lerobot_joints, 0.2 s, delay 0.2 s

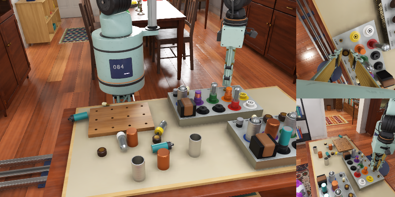R joints -41 39 118 0 23 162, 531 441 109, 0 0 -100, 86 -51 0, 28. Torso joints 154. Base. Camera 1453 -40 617, -85 12 -52, 16 99 -3
{"j1.pos": -41.3, "j2.pos": 38.5, "j3.pos": 118.4, "j4.pos": 0.0, "j5.pos": 22.8, "j6.pos": 162.1, "grip.pos": 16, "t1.pos": 153.8, "forward.pos": 0.0, "left.pos": 0.0, "turn_left.pos": 0.0}

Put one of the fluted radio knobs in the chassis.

{"j1.pos": -41.1, "j2.pos": 39.5, "j3.pos": 119.0, "j4.pos": 1.3, "j5.pos": 21.0, "j6.pos": 160.2, "grip.pos": 11, "t1.pos": 153.7, "forward.pos": 0.0, "left.pos": 0.2, "turn_left.pos": 0.0}
